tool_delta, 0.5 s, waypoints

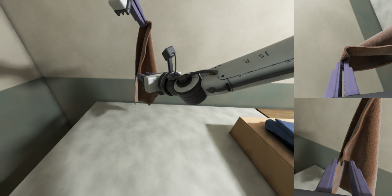R -15 147 435, -45 17 87, 89 0 46, 30. L -20 -58 533, 36 50 79, -21 87 -45, 6. Base. Head 6 32. Camera 1357, 0 52 85, 100 0 0

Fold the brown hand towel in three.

R500500500 L500500500500500500501 B500500500
